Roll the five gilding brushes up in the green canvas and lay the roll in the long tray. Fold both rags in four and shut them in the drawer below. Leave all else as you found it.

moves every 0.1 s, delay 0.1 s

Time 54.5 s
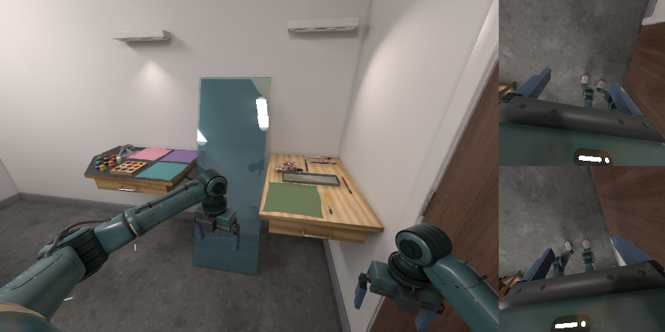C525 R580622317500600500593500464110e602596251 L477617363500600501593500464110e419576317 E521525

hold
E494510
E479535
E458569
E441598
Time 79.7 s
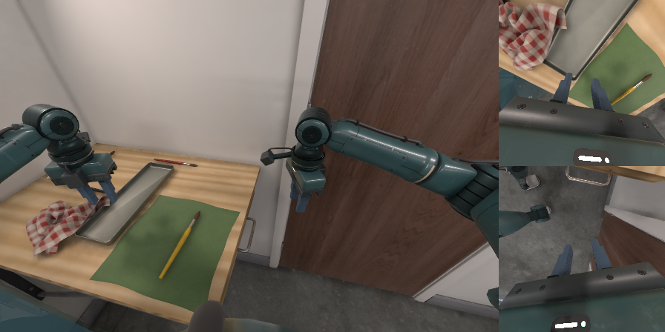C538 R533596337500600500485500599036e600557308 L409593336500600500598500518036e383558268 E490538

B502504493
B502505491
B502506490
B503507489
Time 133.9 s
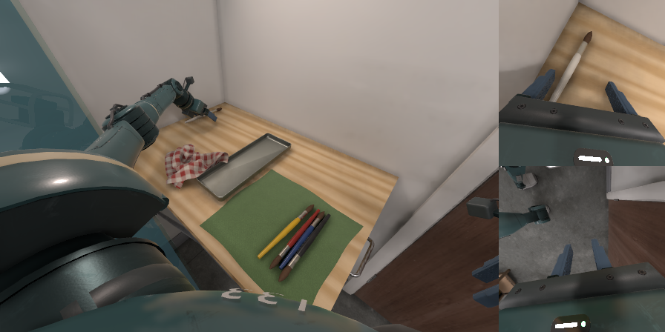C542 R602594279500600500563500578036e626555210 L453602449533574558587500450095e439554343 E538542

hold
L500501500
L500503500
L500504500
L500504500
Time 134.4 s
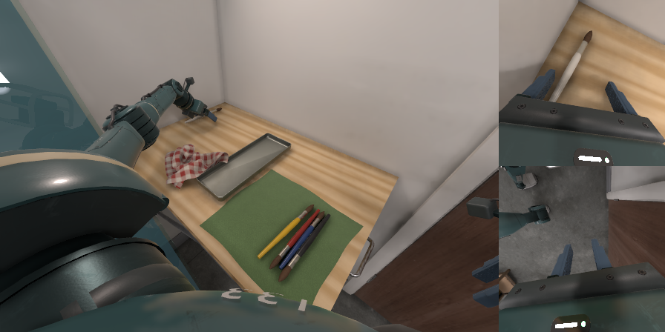C542 R602594279500600500563500578036e626555210 L453603449533574558587500450095e439554343 E538542

L500503500
L500503500
L500503500
L500504500
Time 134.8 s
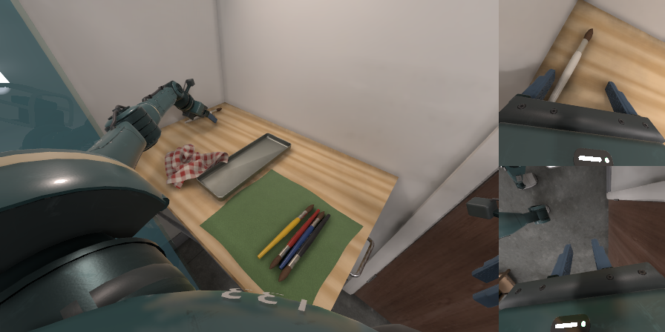C542 R602594279500600500563500578036e626555210 L453604449533574558587500450095e440555343 E538542

L500500500
hold
hold
hold
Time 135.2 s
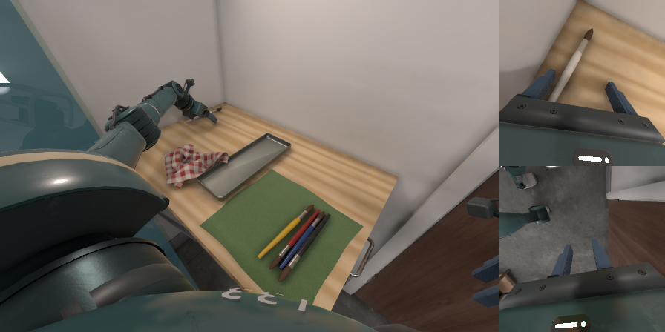C542 R602594279500600500563500578036e626555210 L453603449533574558587500450095e440555343 E538542

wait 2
L500500500500500500496
hold
L500500500500499499496
hold
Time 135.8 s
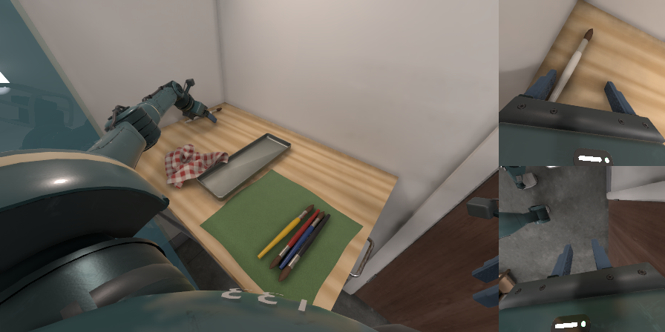C542 R602594279500600500563500578036e626555210 L453603449533574558587500450088e439555343 E538542

L500501500500500500500
hold
L500501500500500500496
hold
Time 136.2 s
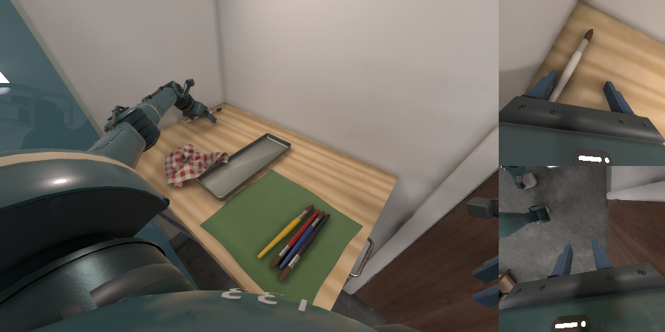C542 R602594279500600500563500578036e626555210 L453604449533574559587500451084e439555343 E538542

L500500500499500500496
hold
hold
hold
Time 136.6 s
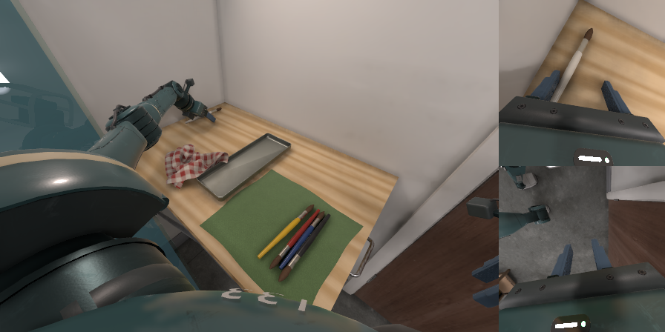C542 R602595279500600500563500578036e626555210 L453603449533575558587500451079e440554343 E538542

L500501500500500500496
hold
L501500500500500500496
hold
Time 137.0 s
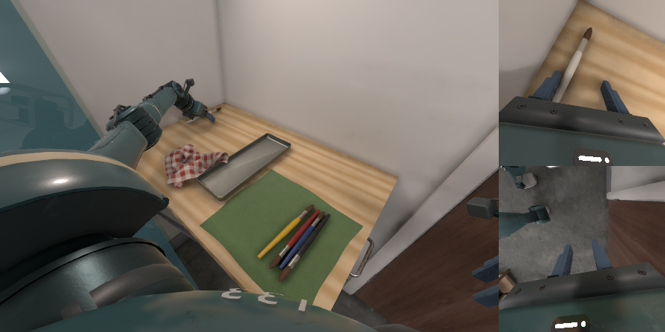C542 R602594279500600500563500578036e626555210 L453603449533574558587500451072e440554343 E538542

hold
hold
L500500500500500500496
hold
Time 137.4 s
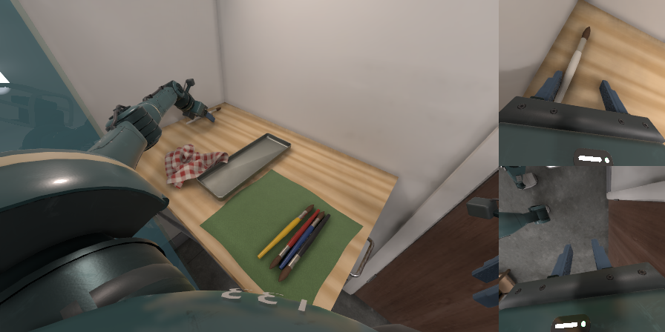C542 R602594279500600500563500578036e626555210 L453603449533574558587500451067e440554343 E538542

L500500500500500500496
hold
L500500500500500499497
hold
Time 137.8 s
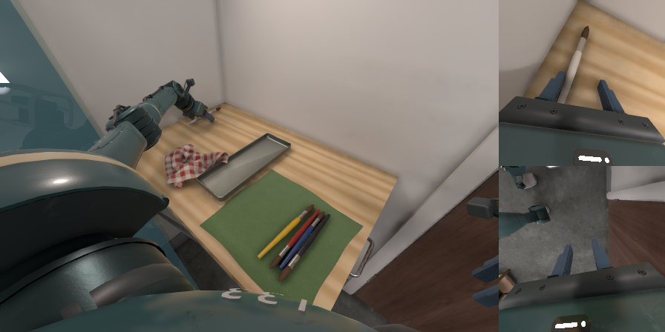C542 R602594279500600500563500578036e626555210 L453603449533574558587500451060e440554343 E538542

L500501500500500500500
L500501500500500500496
hold
L500501500500500500496
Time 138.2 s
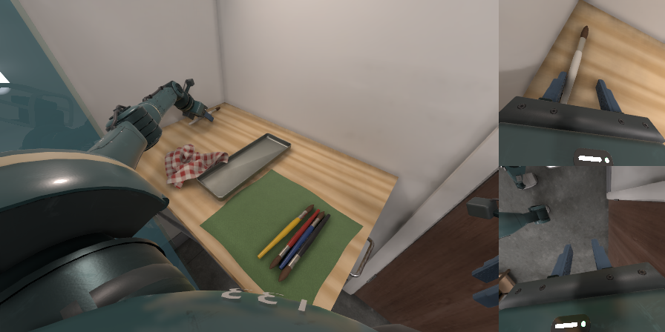C542 R602594279500600500563500578036e626555210 L453603449534574558587499451056e440554343 E538542

hold
hold
L501500500500500500496
hold
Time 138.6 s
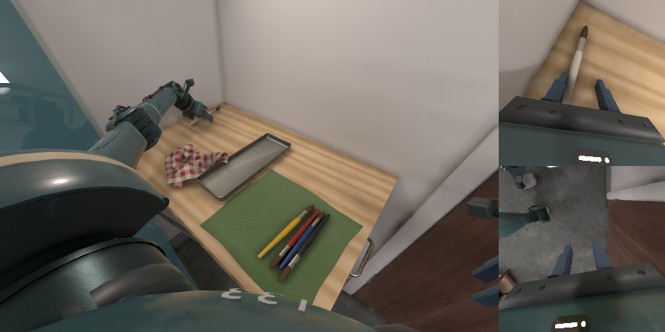C542 R602594279500600500563500578036e626555210 L453603449533574558587500451049e440555343 E538542

L501500500500500500496
hold
L499500500500500500497
hold
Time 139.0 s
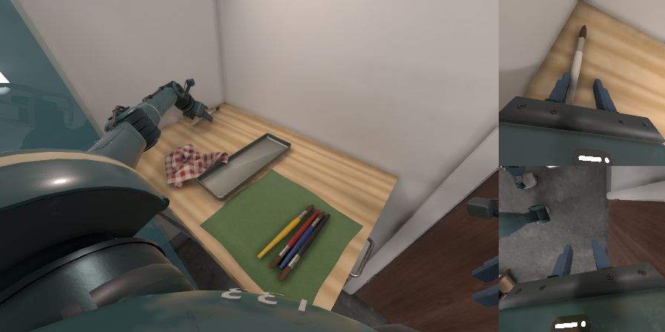C542 R602594279500600500563500578036e626555210 L453603449533574559587500451042e440555343 E538542

L500500500499500500496
hold
L501500500500500500495
hold
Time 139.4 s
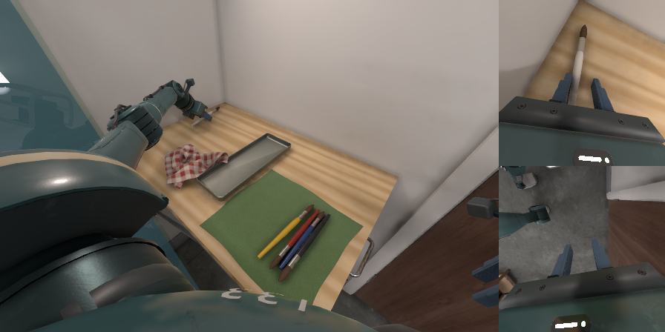C542 R602594279500600500563500578036e626555210 L453603449533574558587500451033e440554343 E538542

hold
hold
L500500500500500500496
hold
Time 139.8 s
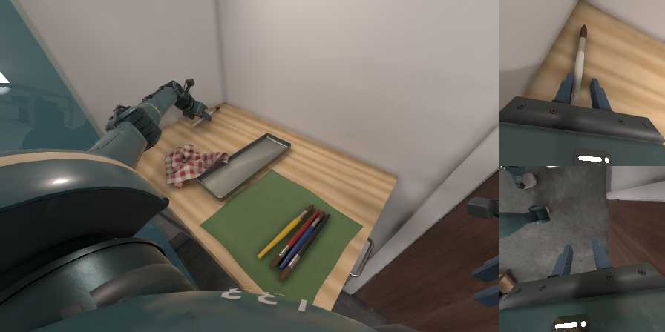C542 R602594279500600500563500578036e626555210 L453603449533574558587500451029e440554343 E538542

L500500500500500500495
hold
L500500500500500500496
hold
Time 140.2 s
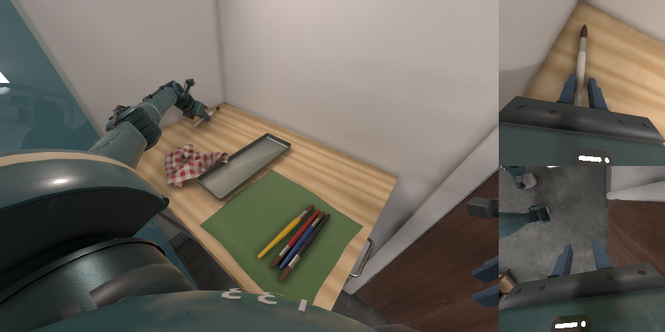C542 R602594279500600500563500578036e626555210 L453603449533574558587500451020e440554343 E538542

L500500500500500500495
hold
L500500500500500500496
hold
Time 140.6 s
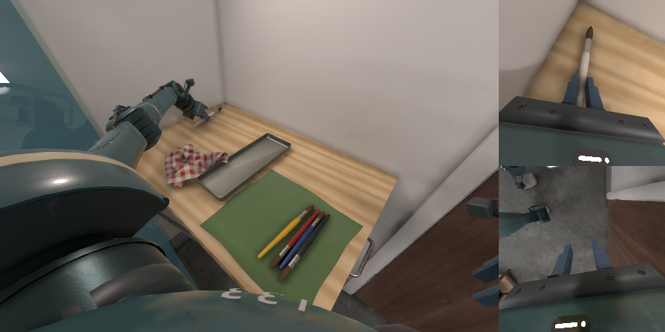C542 R602594279500600500563500578036e626555210 L453603449533574558587500451014e440554343 E538542

L500500500500500500496
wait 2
L500490497
L502480494500501500500
L507472486500502500500
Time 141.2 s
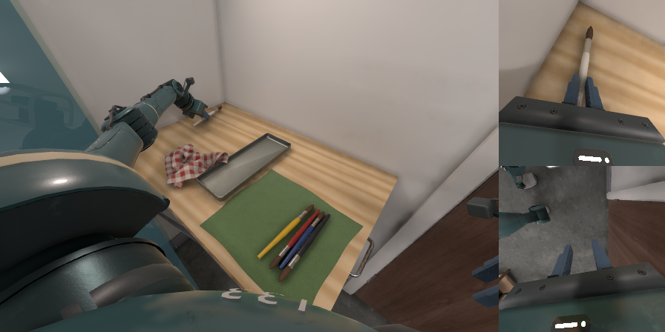C542 R602594279500600500563500578036e626555210 L454599448533574558587500451014e435554341 E538542

L515471477500504499500
L522476468500506500500
L529482463500508500500
L533485460499509500500
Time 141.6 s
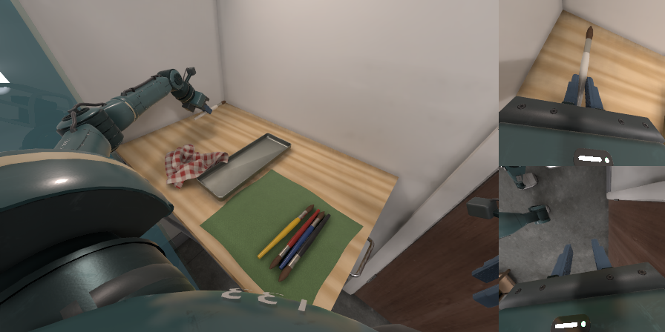C542 R602594279500600500563500578036e626555210 L462589437537574556583501444014e419551334 E538542

L533485459499510499500
L532485459500510499500
L533486460500509499500
L533490460500508500500
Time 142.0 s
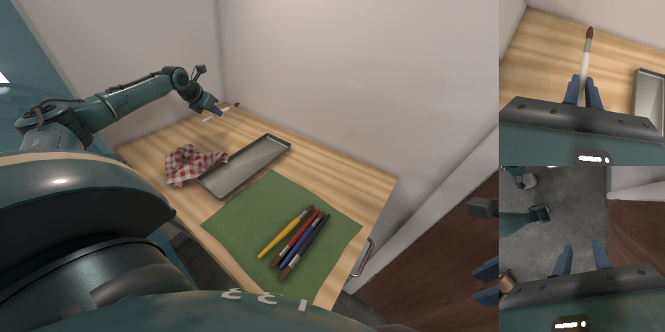C542 R602594279500600500563500578036e626555210 L476583420544574551575500434014e411547329 E538542

L534496459499508500500
L534500460499508500500
L535501459500508500500
L534501459500508500500
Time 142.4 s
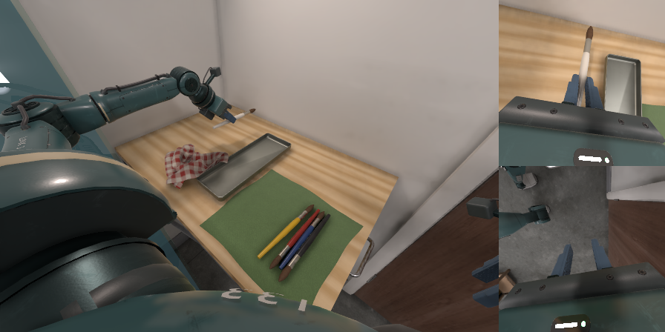C542 R602594279500600500563500578036e626555210 L488582405549574546568500427014e409545327 E538542

L534500459500508499500
L534501459499508499500e503500503
L535501459500508500500
L534500459500507500500
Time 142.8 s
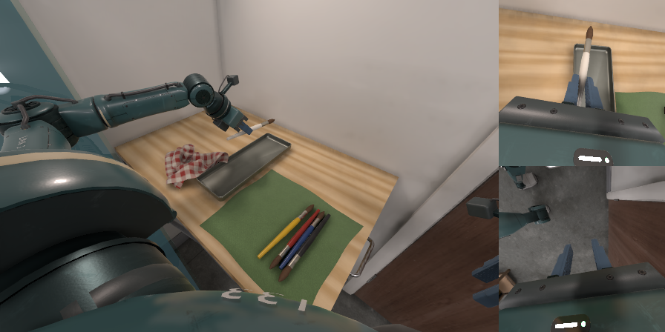C542 R602594279500600500563500578036e626555210 L504583385554574539559500419014e409545327 E538542

L534501459500507500500
L534501459500508500500
L534501459500508500500
L534501459499507500500
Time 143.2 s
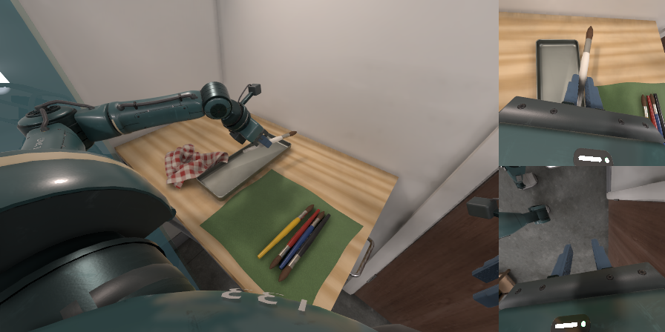C542 R602594279500600500563500578036e626555210 L519583368558574534550500413014e414550331 E538542

L534501459499507500500
L533501459500508500500
L533501459500508499500e528513512
L534501459500508499500e532514512
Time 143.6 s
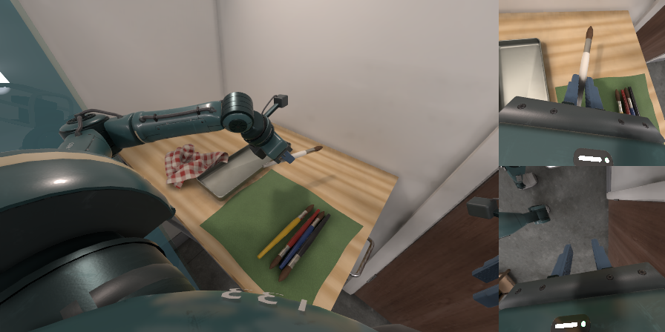C542 R602594279501600500563500578036e626555210 L533584351561574527540500408014e425556336 E538542

L534501458500508500500e537515512
L533501459500507500500e540516510
L534500458500507500500e543514509
L533501459499508500500
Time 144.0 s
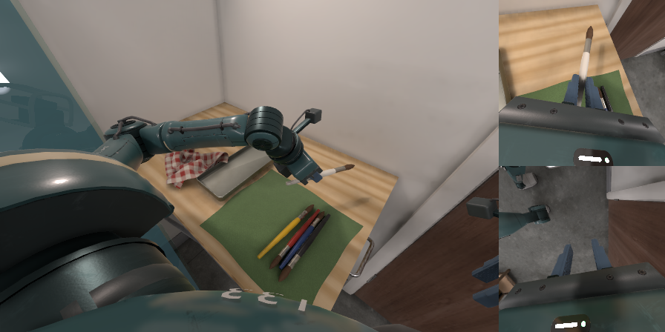C542 R602594279501600500563500578036e626555210 L545584336564574521532500405014e437561340 E538542

L532501460500508500500
L527501467500506500500
L520501475500504500500
L511500487
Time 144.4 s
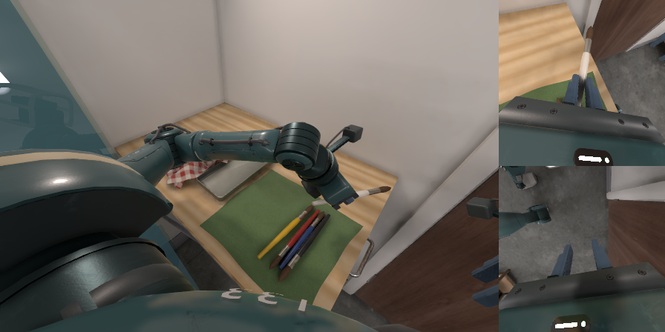C542 R602595279500600500563500578036e626555210 L559585320565574514522500402014e458567342 E538542

L504500495
hold
hold
B499499502
B498495511
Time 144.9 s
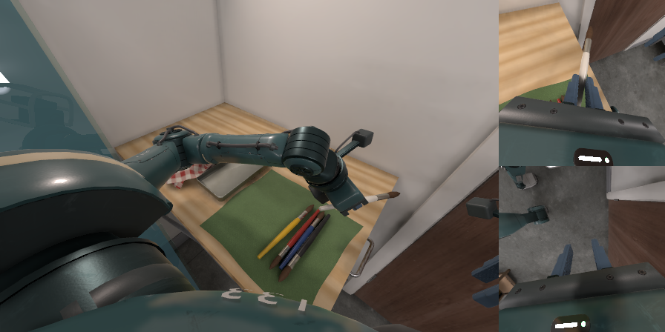C542 R602595279500600500563500578036e626555210 L560585318565574514521500402014e459567342 E538542

B495489525
B492482539
B489477551
B488473560
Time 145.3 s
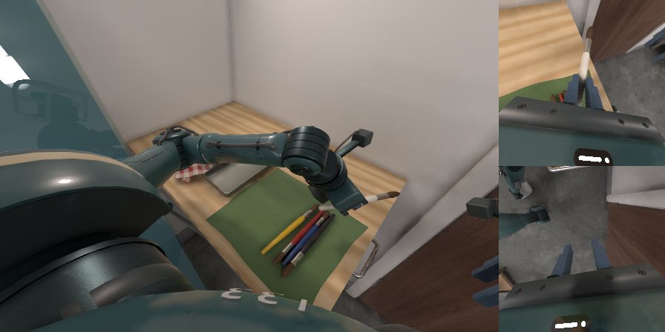C542 R602595279500600500563500578036e627555211 L560585319566574514521500402014e458567340 E538542

B486468570
B485466574
B485465577
B485465578
